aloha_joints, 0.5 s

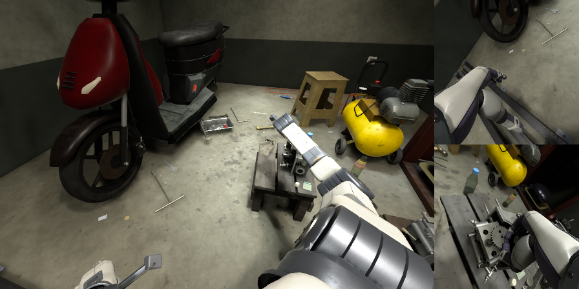R joints 6 61 16 66 13 -90 83, 351 -809 339, -1 -9 -100, -39 -92 8, 0, tips 17 35 106, 19 54 108, 6 43 66, -10 40 59, -21 40 54. L joints 2 -6 -42 131 -28 -105 27, 382 11 347, 0 0 -100, -100 0 0, 96, tips 15 12 123, 21 -106 124, 4 -106 125, -13 -107 122, -28 -104 102. Torso joints 160. Base. Camera 113 -61 887, 58 -56 -59, -69 -72 0
[0.037, -0.101, -0.741, 2.286, -0.482, -1.832, 0.474, 1.00, 0.015, 0.012, 0.123, 0.021, -0.106, 0.124, 0.004, -0.106, 0.125, -0.013, -0.107, 0.122, -0.028, -0.104, 0.102, 0.107, 1.057, 0.271, 1.151, 0.222, -1.567, 1.447, 0.00, 0.017, 0.035, 0.106, 0.019, 0.054, 0.108, 0.006, 0.043, 0.066, -0.010, 0.040, 0.059, -0.021, 0.040, 0.054, 0.160, 0.000, 0.000, 0.000]

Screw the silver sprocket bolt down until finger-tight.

[0.036, -0.100, -0.740, 2.287, -0.481, -1.831, 0.474, 1.00, 0.015, 0.012, 0.123, 0.021, -0.106, 0.124, 0.004, -0.106, 0.125, -0.013, -0.107, 0.122, -0.028, -0.104, 0.102, 0.341, 1.023, 0.156, 0.991, 0.119, -1.699, 1.617, 0.00, 0.018, 0.040, 0.103, 0.020, 0.049, 0.105, 0.006, 0.044, 0.063, -0.010, 0.041, 0.057, -0.021, 0.041, 0.051, 0.160, 0.000, 0.000, 0.000]
